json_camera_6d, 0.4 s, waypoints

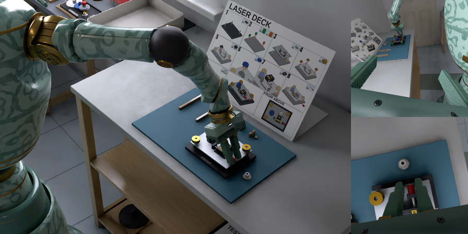R 165 113 1606, 29 89 35, -74 44 -51, 20. L -466 -324 1815, 72 59 -36, -68 70 -21, 110. Base. Camera 1195, 0 -76 -65
{"right": {"position": [0.165, 0.113, 1.606], "rotation": [0.611, 0.114, -0.783, -0.738, 0.439, -0.512], "gripper": 0.020}, "left": {"position": [-0.466, -0.324, 1.815], "rotation": [-0.124, -0.397, -0.909, -0.681, 0.701, -0.213], "gripper": 0.110}, "base": [0.000, 0.000, 0.000]}

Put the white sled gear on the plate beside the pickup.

{"right": {"position": [0.168, 0.104, 1.589], "rotation": [0.708, 0.018, -0.706, -0.612, 0.514, -0.601], "gripper": 0.021}, "left": {"position": [-0.466, -0.324, 1.815], "rotation": [-0.125, -0.397, -0.909, -0.680, 0.701, -0.213], "gripper": 0.110}, "base": [0.000, 0.000, 0.000]}
